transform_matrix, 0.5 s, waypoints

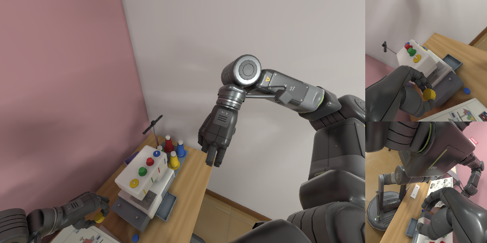R 231 -188 483, 0 0 -100, -64 77 0, 34, tips 15 22 125, 23 71 126, 7 71 125, -10 40 66, -21 39 59. L 275 210 250, -1 0 -100, -56 83 0, 20, tips 15 -27 124, 24 -62 125, 6 -62 125, -10 -42 56, -22 -42 51. Base. Camera 70 -28 779, 72 -26 -64, -33 -94 0
right matrix: -0.770 -0.638 -0.002 0.231 -0.638 0.770 0.002 -0.188 0.000 0.003 -1.000 0.483; gripper: 0.034; thumb: 0.015 0.022 0.125; index: 0.023 0.071 0.126; middle: 0.007 0.071 0.125; ring: -0.010 0.040 0.066; little: -0.021 0.039 0.059
left matrix: -0.826 -0.564 -0.006 0.275 -0.564 0.826 0.002 0.210 0.004 0.005 -1.000 0.250; gripper: 0.020; thumb: 0.015 -0.027 0.124; index: 0.024 -0.062 0.125; middle: 0.006 -0.062 0.125; ring: -0.010 -0.042 0.056; little: -0.022 -0.042 0.051
base: 0.000 0.000 0.000

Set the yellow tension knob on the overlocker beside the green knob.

right matrix: -0.770 -0.638 -0.002 0.232 -0.638 0.770 0.002 -0.189 0.000 0.003 -1.000 0.483; thumb: 0.014 0.022 0.124; middle: 0.007 0.070 0.125; ring: -0.010 0.040 0.065
left matrix: -0.587 -0.810 0.000 0.340 -0.810 0.587 0.002 0.123 -0.001 0.001 -1.000 0.295; gripper: 0.006; thumb: 0.016 -0.041 0.120; index: 0.023 -0.056 0.123; middle: 0.006 -0.055 0.123; ring: -0.010 -0.042 0.057
